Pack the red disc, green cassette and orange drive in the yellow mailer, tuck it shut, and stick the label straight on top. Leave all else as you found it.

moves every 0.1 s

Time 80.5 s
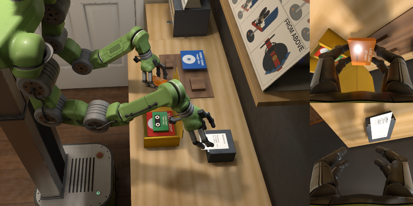C550 R552755424556582489519500598070t518457647i518542647m482542647r482458647e451743438 L507787523535592483557493582050t518533647i518467647m482468646r482534647e419769539

L490490460497482498500
L495491459497482498500
L500493458497483498500
L502496458497483498500
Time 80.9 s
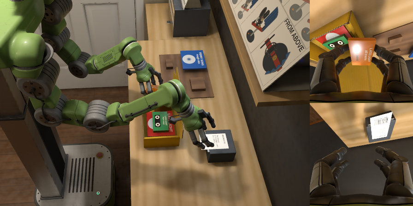C550 R552755424556582489519500598070t518457647i518542647m482542647r482458647e451743438 L505783505542590490532495595050t518533647i518467647m482468646r482534647e419770534

L503500458497483497500
L504503459497483497500
L504505461497483498500
L504506464498485498500
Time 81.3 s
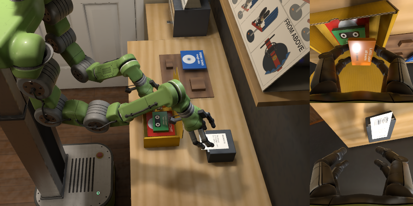C550 R552755424556582489519500598070t518457647i518542647m482542647r482458647e451743438 L507784487547588499506498600050t518533647i518467647m482468646r482534647e424769526

L502506474498489498500
L501504484498493498500
hold
L498500500
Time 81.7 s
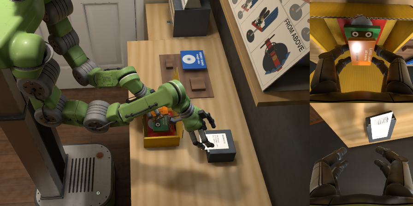C550 R552755424556582489519500598070t518457647i518542647m482542647r482458647e451743438 L508787479549587503494500600050t518533647i518467647m482468646r482534647e426768521

hold
L499499501
hold
hold
hold
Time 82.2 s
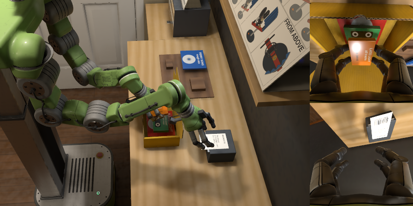C550 R552755424556582489519500598070t518457647i518542647m482542647r482458647e451743438 L508787479549587503495500600050t518533647i518467647m482468646r482534647e425769521

L500499501
hold
hold
hold
L500502501500500502500
